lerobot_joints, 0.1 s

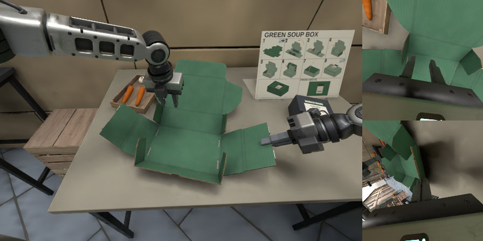R joints 77 64 -96 98 133 -51 11, 436 -181 102, 3 76 -64, -2 -64 -76, 2. L joints 103 32 -114 91 92 -63 57, 529 135 131, 23 -7 -97, -4 -100 6, 36. Torso joints 425. Base. Head 11 46. Camera 119 15 479, 68 13 -72, 19 -98 0
{"right_j1.pos": 77.1, "right_j2.pos": 64.0, "right_j3.pos": -96.3, "right_j4.pos": 97.5, "right_j5.pos": 133.4, "right_j6.pos": -51.1, "right_j7.pos": 10.7, "right_grip.pos": 2, "left_j1.pos": 103.4, "left_j2.pos": 32.2, "left_j3.pos": -113.7, "left_j4.pos": 91.1, "left_j5.pos": 92.1, "left_j6.pos": -63.1, "left_j7.pos": 56.6, "left_grip.pos": 33, "t1.pos": 424.7, "forward.pos": 0.0, "left.pos": 0.0, "turn_left.pos": 0.0, "pan.pos": 10.9, "tilt.pos": 45.8}

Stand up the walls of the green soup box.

{"right_j1.pos": 85.7, "right_j2.pos": 62.5, "right_j3.pos": -102.3, "right_j4.pos": 100.1, "right_j5.pos": 123.8, "right_j6.pos": -52.3, "right_j7.pos": 21.9, "right_grip.pos": 0, "left_j1.pos": 103.3, "left_j2.pos": 32.2, "left_j3.pos": -113.7, "left_j4.pos": 91.0, "left_j5.pos": 92.0, "left_j6.pos": -63.0, "left_j7.pos": 56.6, "left_grip.pos": 33, "t1.pos": 425.3, "forward.pos": -0.1, "left.pos": 0.1, "turn_left.pos": 0.0, "pan.pos": 10.8, "tilt.pos": 45.6}
